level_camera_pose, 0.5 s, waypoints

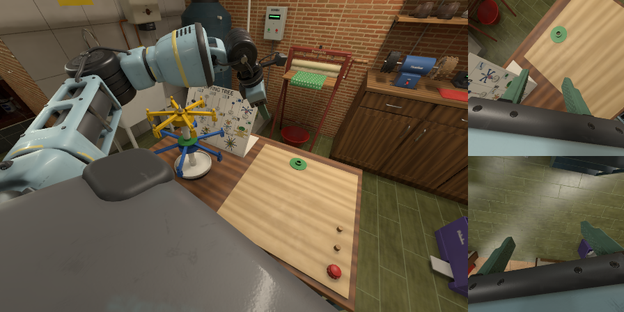R 517 227 -85, 0 100 1, 15 -1 99, 110. L 102 275 517, 42 86 28, 1 30 -95, 56. Base. Head 39 44. Camera 1425, 0 69 72, 100 0 0
R629557229500600501515499599110 L525569379542586528501530405056 B500500500 E500500

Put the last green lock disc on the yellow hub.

L558606388556574537538517409056
